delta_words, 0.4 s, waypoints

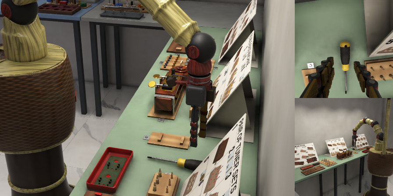R 143 658 1000, 1 100 -1, -34 0 -94, 46. Camera 779, 0 47 88, 100 0 0

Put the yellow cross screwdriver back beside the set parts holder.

R up 38 tipaway 1
